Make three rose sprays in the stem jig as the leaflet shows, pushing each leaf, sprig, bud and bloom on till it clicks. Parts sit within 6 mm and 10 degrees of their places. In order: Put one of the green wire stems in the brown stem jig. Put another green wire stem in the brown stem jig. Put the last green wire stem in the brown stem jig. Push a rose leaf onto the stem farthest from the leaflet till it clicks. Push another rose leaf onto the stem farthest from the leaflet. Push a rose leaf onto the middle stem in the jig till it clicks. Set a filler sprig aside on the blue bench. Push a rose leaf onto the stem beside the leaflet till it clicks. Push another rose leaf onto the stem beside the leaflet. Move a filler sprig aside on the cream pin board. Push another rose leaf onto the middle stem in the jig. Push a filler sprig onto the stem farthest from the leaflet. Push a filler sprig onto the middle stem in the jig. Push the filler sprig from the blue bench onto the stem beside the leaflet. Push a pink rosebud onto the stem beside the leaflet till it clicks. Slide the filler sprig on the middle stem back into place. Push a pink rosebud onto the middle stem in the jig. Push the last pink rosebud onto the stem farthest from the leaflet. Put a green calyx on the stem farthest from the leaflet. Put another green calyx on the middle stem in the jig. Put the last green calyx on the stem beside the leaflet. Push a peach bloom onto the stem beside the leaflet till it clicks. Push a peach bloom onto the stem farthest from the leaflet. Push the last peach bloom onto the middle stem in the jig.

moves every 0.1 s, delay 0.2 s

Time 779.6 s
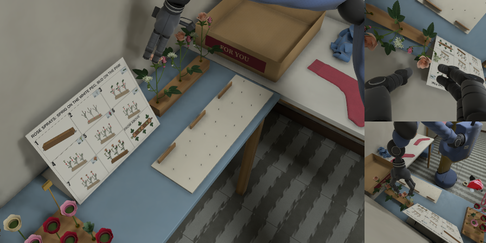C552 R477716495465593506479498402058t500459677i515539678m485539678e615645460

R503514501
R503513501
R503510500
R502507500
hold
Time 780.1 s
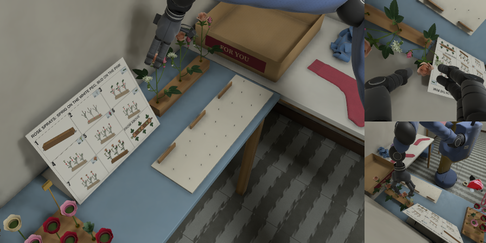C552 R477724496464593506479498402058t500459677i515539678m485539678e616649464

hold
hold
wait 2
Rt500509500i500492500m500492500
Rt500512500i500488500m500488500
Rt500513500i500488500m500488500
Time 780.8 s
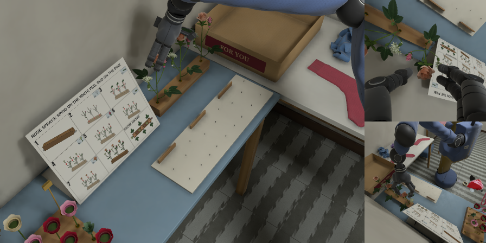C552 R477725496464593506479498402055t500460677i515538678m485538678e616650464

Rt500513500i500488500m500488500
Rt500502500i500499500m500499500
Rt500503498i500498499m500498499
Rt500502498
Rt500505499i500496499m500495499
hold
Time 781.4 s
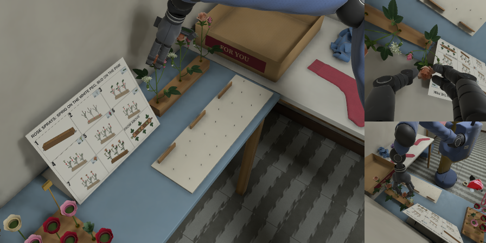C552 R477725496464593506479498402032t500473676i515527678m485527678e616650464

Rm500496500
hold
hold
hold
hold
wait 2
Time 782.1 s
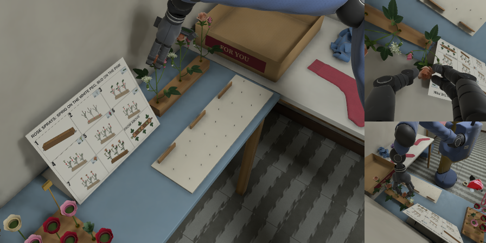C552 R477725496464593506479498402029t500474677i515525678m485526678e616650464

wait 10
Rt500501500i500499500m500499500
Rt500499500i500501500m500501500
Rt500498500i500502500m500502500
Rt500497500i500503500m500503500
Rt500496500i500504500m500504500
Rt500492500i500508500m500508500
Rt500486500i500513500m500513500
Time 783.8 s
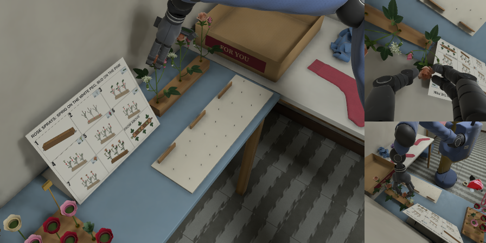C552 R477725496464593506479498402033t500472677i515527678m485528678e616650464

hold
hold
hold
hold
hold
